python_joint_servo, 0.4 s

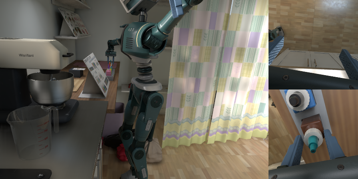R joints 107 115 -113 47 -90 79 -134, 40 -796 967, 1 0 -100, 92 -38 1, 42. L joints 27 141 -27 80 -63 116 -59, 143 607 1383, -29 13 -95, 42 91 0, 110. Torso joints 496. Base. Camera 533 1240 1321, -34 -89 -30, -94 34 5
right.servo_j([1.866, 2.014, -1.973, 0.823, -1.568, 1.384, -2.344])
right.gripper.move(0.042)
left.servo_j([0.473, 2.463, -0.479, 1.401, -1.104, 2.016, -1.029])
left.gripper.move(0.110)
torso.move(0.496)
base.move(0.000, 0.000, 0.000)

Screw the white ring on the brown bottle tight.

right.servo_j([1.870, 2.013, -1.973, 0.818, -1.567, 1.386, -2.905])
right.gripper.move(0.022)
